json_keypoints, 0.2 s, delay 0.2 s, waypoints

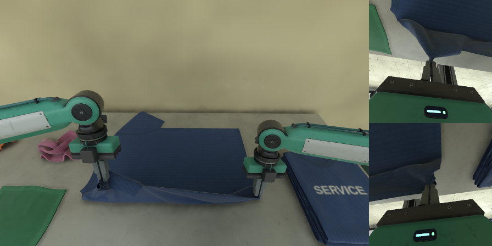R 350 -243 923, -39 0 -92, 0 -100 0, 3. L 356 234 1021, -39 0 -92, -1 -100 1, 3. Base. Head 0 46. Camera 135 0 1470, 70 0 -72, 0 -100 0
{"right": {"points": [396.9, -243.4, 1033.6, 350.2, -231.7, 923.0, 350.3, -254.7, 922.9]}, "left": {"points": [402.6, 234.4, 1131.7, 355.7, 222.4, 1021.3, 355.9, 245.8, 1021.2]}, "base": [0.0, 0.0, 0.000], "head": [-0.002, 0.799]}

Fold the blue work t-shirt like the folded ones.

{"right": {"points": [413.4, -243.4, 1027.9, 365.2, -232.3, 918.0, 365.3, -254.2, 917.9]}, "left": {"points": [432.5, 234.6, 1111.8, 385.8, 223.1, 1001.3, 385.9, 244.9, 1001.2]}, "base": [-0.3, -0.1, 0.000]}
